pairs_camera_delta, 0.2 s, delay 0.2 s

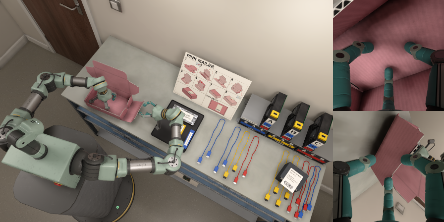R -132 0 1528, -79 -11 61, -47 -54 -70, 50, tips 0 -33 146, 29 16 146, -29 16 146. L -380 -58 1646, 1 42 91, -91 -37 18, 60, tips 0 40 147, 33 -19 147, -32 -18 147. Base. Camera 1492, 0 -41 -91

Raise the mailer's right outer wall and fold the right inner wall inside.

R: position x=-52 y=-21 z=+20 rotation rx=+2.4 ry=-4.9 rz=+2.4 grip=+1 thumb thumb_x=+0 thumb_y=+0 thumb_z=+0 index index_x=+0 index_y=+0 index_z=+0 middle middle_x=+0 middle_y=+1 middle_z=+0 | L: position x=-1 y=+3 z=+8 rotation rx=+0.1 ry=-0.5 rz=+0.1 grip=+2 thumb thumb_x=+0 thumb_y=-1 thumb_z=+0 index index_x=-2 index_y=-5 index_z=+0 middle middle_x=+0 middle_y=-1 middle_z=+0
